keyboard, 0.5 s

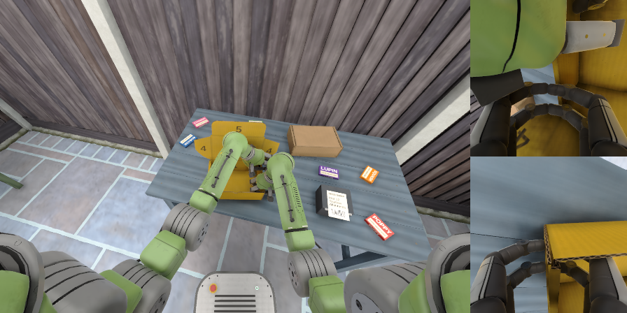R 116 746 386, -16 98 13, -99 -16 -2, 5, tips 19 -11 129, 18 11 129, -18 10 128, -18 -11 128. L 135 676 474, 55 82 19, -84 52 19, 0, tips 18 4 128, 18 -7 130, -18 -5 131, -18 6 131. Base. Head 0 52. Camera 1546, 0 79 61, 100 0 0

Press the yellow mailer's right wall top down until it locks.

R> s1 z3 thumb 0 -5 2 index 0 4 2 middle 0 8 4 ring 0 -12 9 L> a4 f9 s1 thumb 0 -4 -4 index 0 5 -6 middle 0 5 -6 ring 0 -5 -6
